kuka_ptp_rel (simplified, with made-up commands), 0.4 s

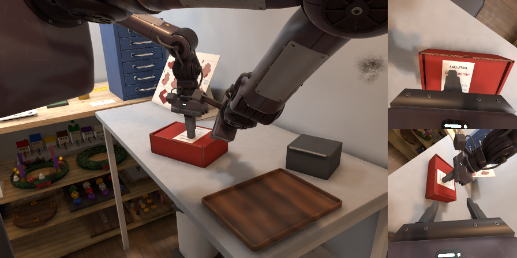R joints 72 85 -118 125 9 3 -4, 438 -176 166, 60 66 -45, 60 0 80, 70. L joints 92 -3 -121 70 -61 11 -15, 501 -35 80, 2 0 -100, 0 100 0, 0. Torso joints 872. Base. Camera -201 -569 441, 75 56 -36, 58 -81 -5

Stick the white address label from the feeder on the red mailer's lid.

R: PTP_REL {A1 -0.05, A2 0.31, A3 -0.08, A4 0.55, A5 0.08, A6 -0.28, A7 -0.36}
L: PTP_REL {A1 2.21, A2 5.09, A3 0.82, A4 6.05, A5 -0.42, A6 -1.17, A7 0.05}
